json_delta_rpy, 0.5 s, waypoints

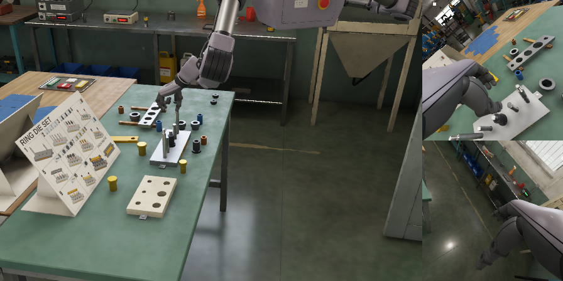R 449 -424 376, 0 0 -100, 100 0 0, 96, tips 15 -12 123, 26 105 124, 5 106 125, -16 106 122, -40 102 103. L 192 425 168, 5 -2 -100, -61 -79 -2, 39, tips 14 -20 124, 23 -74 125, 5 -74 125, -11 -40 63, -27 -38 58. Base. Camera -1314 820 869, 82 -31 -48, -35 -94 2

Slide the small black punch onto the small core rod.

{"right": {"position": {"x": 0.1, "y": -0.5, "z": 0.3}}, "left": {"position": {"x": 183.4, "y": -64.1, "z": 4.6}, "rotation": {"roll": 0.8, "pitch": 1.2, "yaw": -23.0}, "thumb": {"thumb_x": 0.1, "thumb_y": 0.5, "thumb_z": 0.0}, "index": {"index_x": 0.0, "index_y": -0.3, "index_z": 0.2}, "middle": {"middle_x": 0.0, "middle_y": -0.6, "middle_z": 0.0}, "ring": {"ring_x": -0.1, "ring_y": -0.3, "ring_z": 2.4}, "little": {"little_x": -0.2, "little_y": 0.2, "little_z": 1.4}}, "base": {"forward": -0.1, "left": 0.0, "turn_left": 0.0}}
